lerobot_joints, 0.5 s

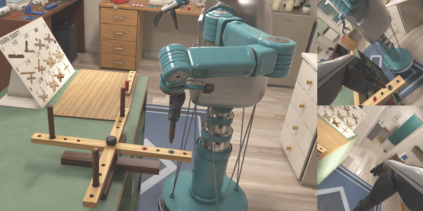R joints 44 124 -49 138 79 -33 38, 349 -419 1016, 0 0 -100, 100 0 0, 96, tips 15 -12 123, 21 106 124, 4 106 125. L joints 97 125 -89 97 125 -101 -107, 153 556 994, 0 1 -100, -13 99 1, 9, tips 15 -35 124, 24 -58 125, 7 -59 125. Torso joints 290. Base. Camera 75 1348 1436, 14 -88 -46, -98 -19 8
{"right_j1.pos": 44.5, "right_j2.pos": 123.8, "right_j3.pos": -49.2, "right_j4.pos": 138.2, "right_j5.pos": 79.3, "right_j6.pos": -33.1, "right_j7.pos": 38.0, "right_grip.pos": 100, "right_thumb_x.pos": 15.1, "right_thumb_y.pos": -12.0, "right_thumb_z.pos": 123.1, "right_index_x.pos": 21.2, "right_index_y.pos": 105.7, "right_index_z.pos": 124.2, "right_middle_x.pos": 4.1, "right_middle_y.pos": 106.3, "right_middle_z.pos": 125.3, "left_j1.pos": 96.9, "left_j2.pos": 124.8, "left_j3.pos": -89.4, "left_j4.pos": 97.0, "left_j5.pos": 125.3, "left_j6.pos": -101.4, "left_j7.pos": -106.7, "left_grip.pos": 9, "left_thumb_x.pos": 14.9, "left_thumb_y.pos": -35.0, "left_thumb_z.pos": 124.1, "left_index_x.pos": 23.8, "left_index_y.pos": -58.1, "left_index_z.pos": 125.3, "left_middle_x.pos": 6.8, "left_middle_y.pos": -59.1, "left_middle_z.pos": 124.9, "t1.pos": 289.9, "forward.pos": 0.0, "left.pos": 0.0, "turn_left.pos": 0.0}

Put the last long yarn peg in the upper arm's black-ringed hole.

{"right_j1.pos": 44.5, "right_j2.pos": 123.8, "right_j3.pos": -49.2, "right_j4.pos": 138.2, "right_j5.pos": 79.4, "right_j6.pos": -33.2, "right_j7.pos": 38.1, "right_grip.pos": 100, "right_thumb_x.pos": 15.0, "right_thumb_y.pos": -12.0, "right_thumb_z.pos": 123.1, "right_index_x.pos": 21.2, "right_index_y.pos": 105.6, "right_index_z.pos": 124.3, "right_middle_x.pos": 4.0, "right_middle_y.pos": 106.3, "right_middle_z.pos": 125.3, "left_j1.pos": 97.0, "left_j2.pos": 125.4, "left_j3.pos": -92.4, "left_j4.pos": 97.7, "left_j5.pos": 124.0, "left_j6.pos": -99.1, "left_j7.pos": -108.1, "left_grip.pos": 0, "left_thumb_x.pos": 15.2, "left_thumb_y.pos": -42.0, "left_thumb_z.pos": 122.1, "left_index_x.pos": 23.0, "left_index_y.pos": -54.5, "left_index_z.pos": 124.2, "left_middle_x.pos": 6.6, "left_middle_y.pos": -55.4, "left_middle_z.pos": 123.3, "t1.pos": 289.9, "forward.pos": 0.0, "left.pos": -0.1, "turn_left.pos": 0.0}
